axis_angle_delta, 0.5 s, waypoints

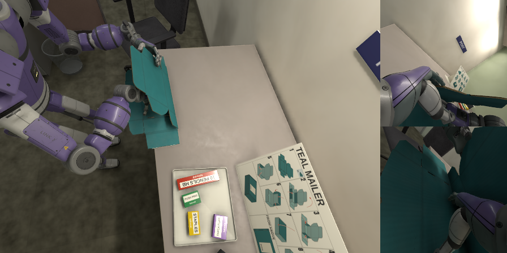R 455 -29 -2, 28 -17 -94, 59 81 3, 96, tips 15 -37 105, 22 130 107, 4 130 108, -12 130 105. L 448 121 137, -10 -99 -5, -99 10 3, 68, tips 15 -5 125, 21 -88 125, 4 -88 125, -12 -88 122. Base. Camera 480 -537 810, 15 40 -91, 98 -16 9

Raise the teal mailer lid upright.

right position: 0.0 -0.4 -0.6; rotation: -0.77 0.47 -0.44 1.2; thumb: 0.1 -0.1 -0.1; index: -0.1 -0.8 0.5; middle: 0.0 0.0 0.0; ring: -0.1 0.2 -0.1
left position: 3.2 0.8 0.0; rotation: 0.78 -0.62 0.06 6.3; gripper: 6.8; thumb: 0.0 -0.1 0.0; index: 0.0 0.0 0.0; middle: 0.0 0.0 0.0; ring: 0.0 0.4 -0.1
